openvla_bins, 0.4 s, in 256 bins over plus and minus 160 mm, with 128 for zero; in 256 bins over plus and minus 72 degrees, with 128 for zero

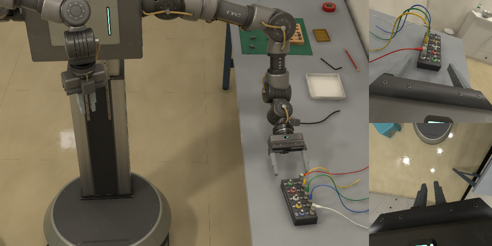R -267 -43 1661, -1 76 65, 91 -26 32, 18. L 345 153 1948, 11 90 -43, -99 7 -11, 92. Camera 1424, 1 -76 -65

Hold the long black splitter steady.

128 128 128 128 128 128 42 133 166 110 128 128 128 213
